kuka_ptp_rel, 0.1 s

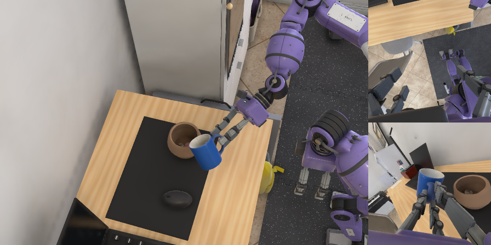R joints 123 55 -88 117 15 -33 -51, 632 189 181, 57 77 -29, 49 -60 -64, 13. L joints 69 137 -3 106 141 -110 29, 351 339 388, 0 0 -100, 0 -100 0, 128. Torso joints 350. Camera 484 937 1663, 17 -46 -87, -97 -25 -5

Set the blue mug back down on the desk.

R: PTP_REL {A1 1.08, A2 -0.37, A3 -1.14, A4 0.95, A5 -0.96, A6 -0.88, A7 -2.13}
R: GRIP(0.0)
